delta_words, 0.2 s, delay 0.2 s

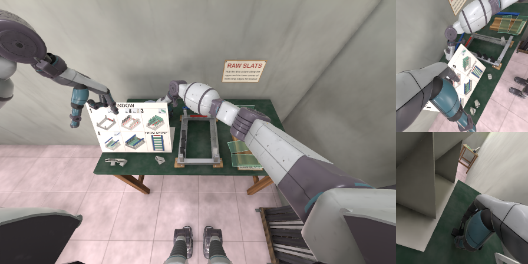R -226 679 627, 0 100 1, -99 0 13, 25, tips 21 27 153, 22 90 154, 9 54 92. L -370 363 331, -20 91 -37, -43 -42 -80, 85, tips 22 14 152, 22 -130 153, 9 -54 93. Base. Head 0 54. Camera 728, 0 81 58, 100 0 0

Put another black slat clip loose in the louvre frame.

R right 1 up 3 tipnear 1 ccw 2 tipleft 1 close 8t500506500i500495500m499500501 L right 0t500500500i500500500m500500500 B500500500
